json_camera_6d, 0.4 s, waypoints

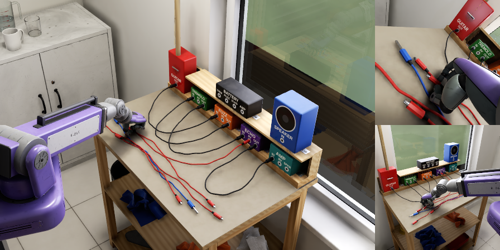R -222 33 1970, -2 78 62, 58 -49 65, 0, tips 18 37 103, 19 60 103, 7 32 73, -8 29 66, -17 31 58. Base. Camera 2053, 0 -80 -61
{"arm": {"position": [-0.222, 0.033, 1.970], "rotation": [-0.813, -0.376, 0.444, 0.582, -0.495, 0.646], "gripper": 0.000, "thumb": [0.018, 0.037, 0.103], "index": [0.019, 0.060, 0.103], "middle": [0.007, 0.032, 0.073], "ring": [-0.008, 0.029, 0.066], "little": [-0.017, 0.031, 0.058]}, "base": [0.000, 0.000, 0.000]}

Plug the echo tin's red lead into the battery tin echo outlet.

{"arm": {"position": [-0.218, 0.019, 1.963], "rotation": [-0.808, -0.380, 0.451, 0.589, -0.490, 0.643], "gripper": 0.000, "thumb": [0.021, 0.060, 0.086], "index": [0.024, 0.038, 0.086], "middle": [0.007, 0.033, 0.072], "ring": [-0.008, 0.029, 0.063], "little": [-0.016, 0.031, 0.058]}, "base": [0.000, 0.000, 0.000]}
